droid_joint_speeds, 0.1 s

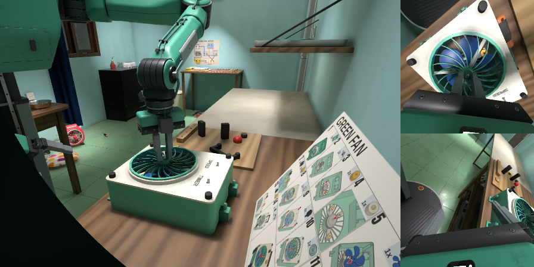R joints -21 6 -17 126 -126 91 -121, 268 -3 863, -13 81 -57, 60 52 61, 110. L joints 86 39 -115 108 77 -65 -135, 508 176 881, 0 0 -100, 47 88 0, 18. Torso joints 727. Base. Camera 894 -204 1153, -53 76 -37, 82 57 -1

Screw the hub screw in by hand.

[-0.01, 0.00, 0.00, -0.03, 0.00, -0.02, -0.03, 0.00, -0.06, 0.05, 0.04, 0.04, -0.11, 0.04, 1.94, 0.84, 0.011, 0.000, 0.000, 0.00]
